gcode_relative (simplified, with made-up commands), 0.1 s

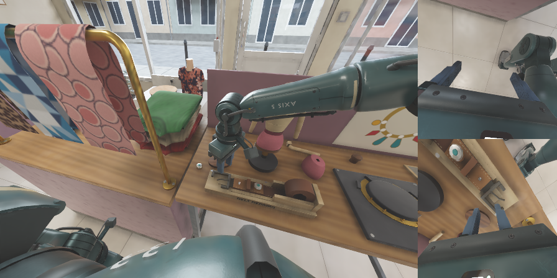R 408 46 854, 0 0 -100, -88 48 0, 33. L 105 340 607, -1 0 -100, -1 -100 0, 110. Base. Camera 111 21 1221, 73 19 -65, 26 -97 0

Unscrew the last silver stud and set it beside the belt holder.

T1 G91 G1 X-2.8 Y-9.9 Z-0.5 A0.0 B0.0 C-11.9 S33.4
